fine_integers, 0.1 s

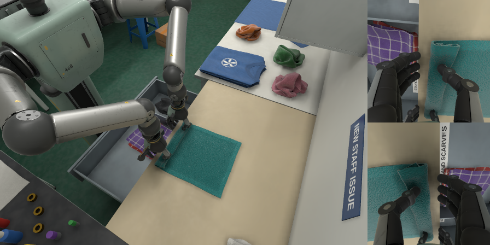R 513 -82 810, -1 2 -100, -100 0 1, 33, tips 0 -25 145, 23 25 146, 0 25 147, -23 24 147. L 513 92 811, -3 -1 -100, 100 0 -3, 33, tips 0 26 145, 23 -24 146, 0 -25 147, -23 -24 147. Base. Camera 832 -357 1592, -32 49 -81, 87 49 -4
51349,-8200,81027,-22142,22173,425,3267,0,-2545,14451,2303,2456,14637,0,2492,14697,-2303,2423,14658,51291,9197,81052,-22087,-22202,462,3274,0,2587,14510,2303,-2368,14641,0,-2458,14678,-2303,-2413,14679,0,0,0

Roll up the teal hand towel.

51346,-8193,80647,-22127,22172,416,3226,0,-2530,14453,2303,2438,14639,0,2456,14689,-2303,2411,14664,51289,9196,80671,-22090,-22214,455,3251,0,2580,14513,2303,-2373,14655,0,-2471,14652,-2303,-2418,14652,-6,1,-1
